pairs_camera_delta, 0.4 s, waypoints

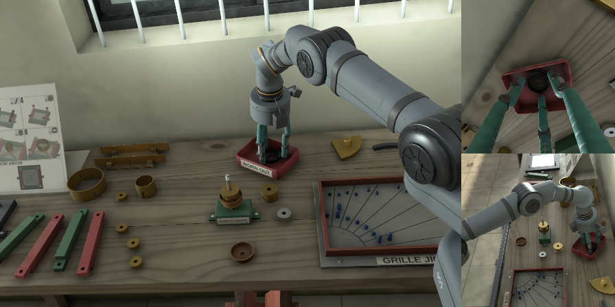R 109 -5 1267, 7 70 71, 98 7 -16, 59. Camera 1626, -13 -79 -60

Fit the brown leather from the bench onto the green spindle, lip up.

position x=-10 y=-33 z=-55 rotation rx=-0.5 ry=+0.0 rz=+0.1
